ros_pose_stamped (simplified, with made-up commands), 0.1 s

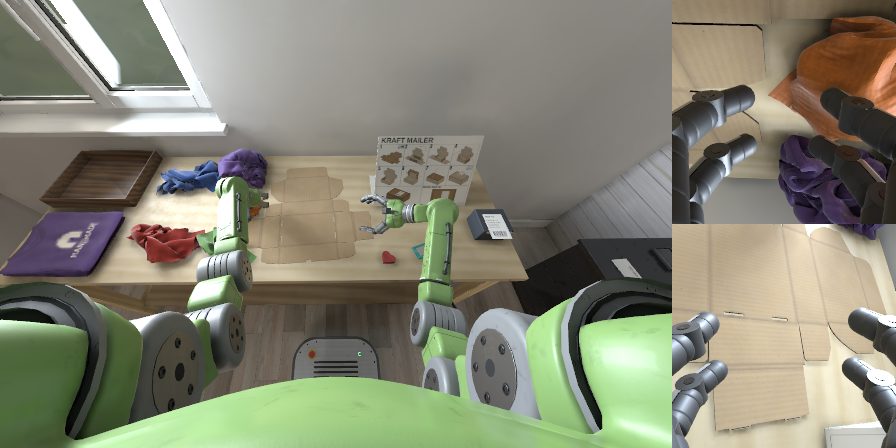R 554 -113 970, 36 75 -56, 87 -4 50, 82, tips 18 -49 147, 18 49 147, -18 49 147, -18 -49 147. L 690 331 869, 47 3 -88, -7 100 0, 41, tips 18 30 147, 18 -27 147, -18 -27 147, -18 26 147. Base. Head 0 58. Camera 103 0 1635, 53 0 -85, -1 -100 0
right_pose: {position: {x: 0.5540, y: -0.1132, z: 0.9702}, orientation: {x: -0.560, y: -0.682, z: -0.456, w: 0.112}}
right_gripper: {position: 0.0815}
right_thumb: {thumb_x: 0.0184, thumb_y: -0.0486, thumb_z: 0.1470}
right_index: {index_x: 0.0184, index_y: 0.0489, index_z: 0.1470}
right_middle: {middle_x: -0.0184, middle_y: 0.0489, middle_z: 0.1470}
right_ring: {ring_x: -0.0184, ring_y: -0.0489, ring_z: 0.1470}
left_pose: {position: {x: 0.6896, y: 0.3306, z: 0.8689}, orientation: {x: -0.034, y: 0.969, z: 0.008, w: 0.245}}
left_gripper: {position: 0.0410}
left_thumb: {thumb_x: 0.0184, thumb_y: 0.0304, thumb_z: 0.1469}
left_index: {index_x: 0.0184, index_y: -0.0266, index_z: 0.1468}
left_middle: {middle_x: -0.0184, middle_y: -0.0266, middle_z: 0.1468}
left_ring: {ring_x: -0.0184, ring_y: 0.0255, ring_z: 0.1469}
base: {forward: 0.0000, left: 0.0000, turn_left: 0.000}
head: {pan: -0.008, tilt: 1.012}

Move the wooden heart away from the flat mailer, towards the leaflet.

right_pose: {position: {x: 0.5145, y: -0.1248, z: 0.9343}, orientation: {x: -0.506, y: -0.784, z: -0.340, w: 0.116}}
right_gripper: {position: 0.0817}
right_thumb: {thumb_x: 0.0184, thumb_y: -0.0485, thumb_z: 0.1470}
right_index: {index_x: 0.0184, index_y: 0.0491, index_z: 0.1470}
right_middle: {middle_x: -0.0184, middle_y: 0.0491, middle_z: 0.1470}
right_ring: {ring_x: -0.0184, ring_y: -0.0492, ring_z: 0.1470}
left_pose: {position: {x: 0.6900, y: 0.3303, z: 0.8686}, orientation: {x: -0.034, y: 0.969, z: 0.008, w: 0.245}}
left_gripper: {position: 0.0312}
left_thumb: {thumb_x: 0.0184, thumb_y: 0.0244, thumb_z: 0.1469}
left_index: {index_x: 0.0184, index_y: -0.0216, index_z: 0.1468}
left_middle: {middle_x: -0.0184, middle_y: -0.0221, middle_z: 0.1468}
left_ring: {ring_x: -0.0184, ring_y: 0.0195, ring_z: 0.1469}
base: {forward: 0.0000, left: -0.0001, turn_left: 0.000}
